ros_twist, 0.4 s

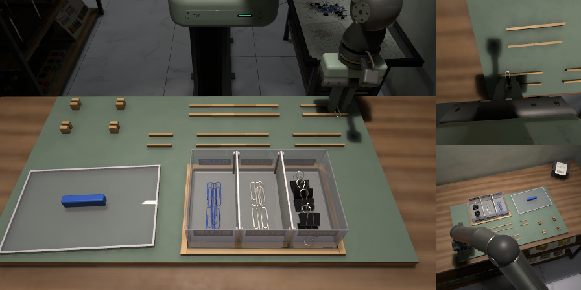R 513 295 37, 0 0 -100, 0 -100 0, 10. Camera 1021 41 519, -64 0 -77, 0 100 0

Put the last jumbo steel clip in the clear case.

twist: {linear: {x: 0.026, y: -0.020, z: 0.056}, angular: {x: 0.00, y: 0.00, z: 0.00}}
gripper: {position: 0.000}
